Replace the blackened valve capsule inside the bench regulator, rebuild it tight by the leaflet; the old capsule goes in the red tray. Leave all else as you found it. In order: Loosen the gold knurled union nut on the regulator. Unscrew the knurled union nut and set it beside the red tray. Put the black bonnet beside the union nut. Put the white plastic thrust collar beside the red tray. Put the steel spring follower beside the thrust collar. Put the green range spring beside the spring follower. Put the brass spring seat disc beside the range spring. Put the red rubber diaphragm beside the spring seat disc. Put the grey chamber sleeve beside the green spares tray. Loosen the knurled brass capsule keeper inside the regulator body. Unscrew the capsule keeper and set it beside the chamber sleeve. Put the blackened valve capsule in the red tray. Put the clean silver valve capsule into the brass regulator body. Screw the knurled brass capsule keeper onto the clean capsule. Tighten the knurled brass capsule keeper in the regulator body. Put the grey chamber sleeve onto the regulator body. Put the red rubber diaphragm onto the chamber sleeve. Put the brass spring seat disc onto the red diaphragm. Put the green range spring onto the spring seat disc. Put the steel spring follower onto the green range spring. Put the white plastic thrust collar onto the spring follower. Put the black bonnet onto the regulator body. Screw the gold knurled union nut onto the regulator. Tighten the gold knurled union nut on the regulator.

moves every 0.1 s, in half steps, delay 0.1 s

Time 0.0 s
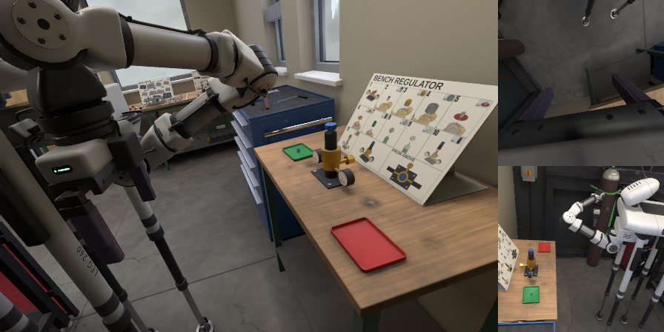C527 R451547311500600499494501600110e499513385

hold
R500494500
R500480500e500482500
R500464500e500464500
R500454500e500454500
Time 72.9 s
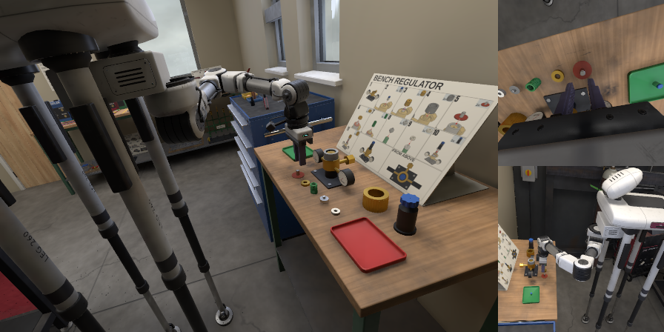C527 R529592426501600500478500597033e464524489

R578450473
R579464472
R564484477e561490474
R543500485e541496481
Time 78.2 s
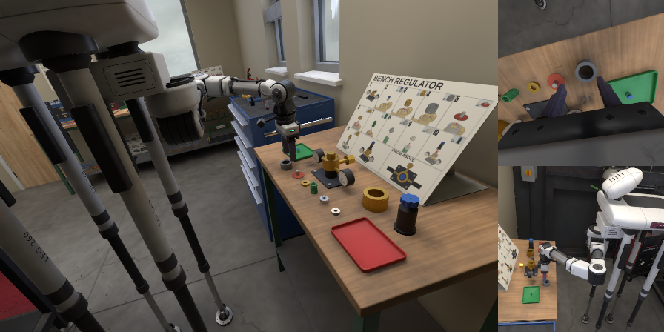C527 R521595442501600500478500598058e444527491

R572458444e601474486
R573462439
R573468439
R573474442
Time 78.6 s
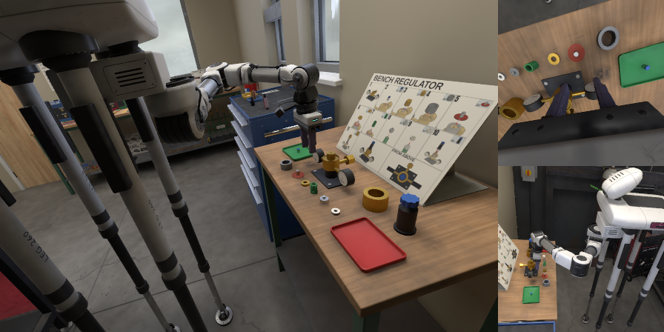C527 R538584428500600500478500598046e466521488

R564484450
R547498462
R528504477e533494484
Re511494494
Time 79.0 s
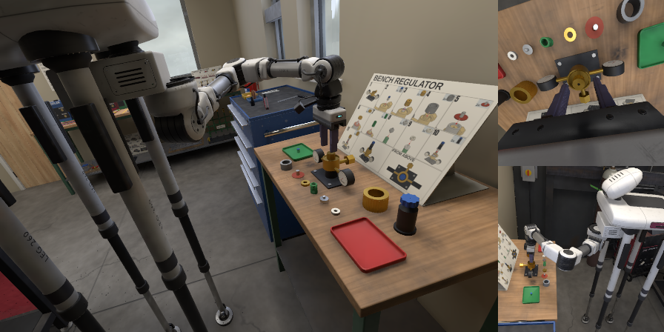C527 R550582418500600500478500598046e484520482

hold
R500500500
hold
hold
R500512500
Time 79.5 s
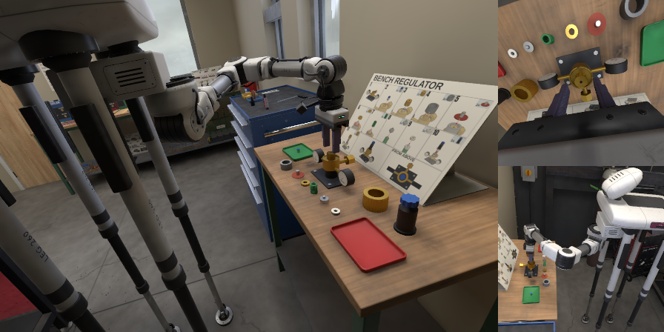C527 R551582418500600500478500598046e485519481

R500524500
R500530500
R500526500500506500500
R500514500500544500500
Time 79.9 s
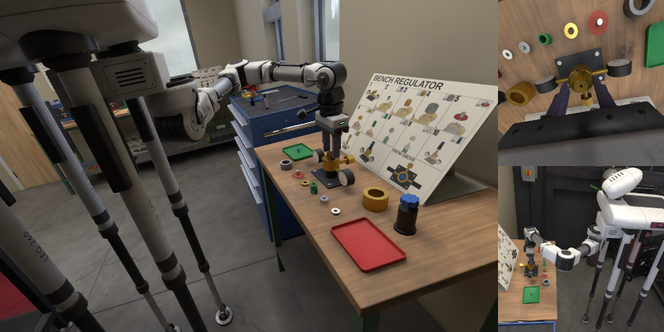C527 R551586418500600500478500598046e486521481

R500504500499584501500e501512501
R500502500499602501500
R500500500500604500500e503512500
R500500500500606500500
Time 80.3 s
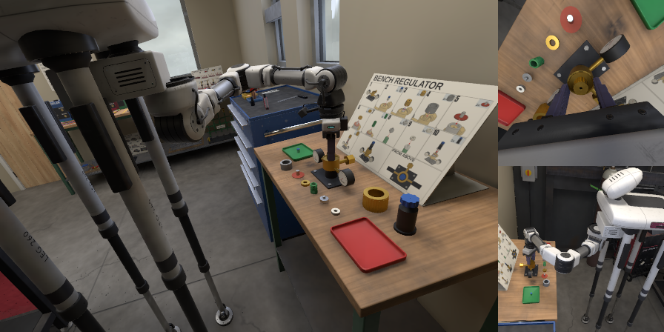C527 R551588418500600500539500592046e486525481

R500500500500606500500e501512501
R500500500500606500500
R500500500500606500500e497506503
R500500500500604500500
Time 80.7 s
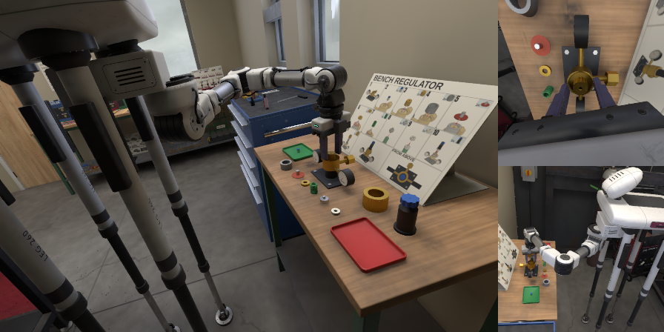C527 R551588417500600500593500536046e486528482

R500500500500604500500
R500500500499606501500e503512500
R500500500499606501500
R500500500499606499500e500510500
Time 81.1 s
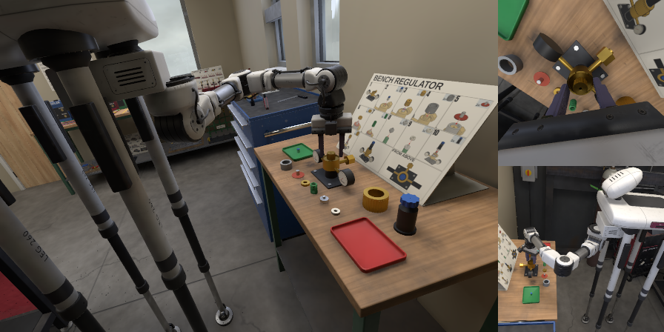C527 R551588418499600500591500459046e486530482

R500500500499606499500
R500500500500606500500e500502500
R500500500500604500500
R500500500500604500500
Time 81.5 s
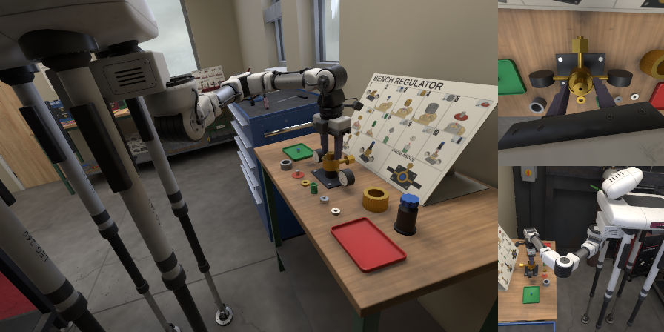C527 R551588417500600500534500406046e486532482

R500500500500606500500e499506501
R500500500500606500500
R500500500499598501500e499504501
R500500500499562501500
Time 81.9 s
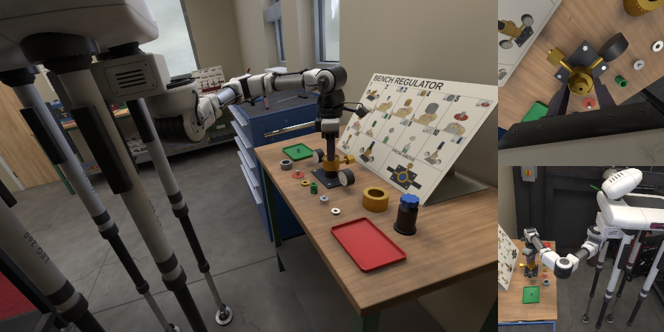C527 R551588417500600500458500409046e487534482

R500500500500522500500
R500500500
R500500500500500500460
R500500500500500500460
R500500500500498500460
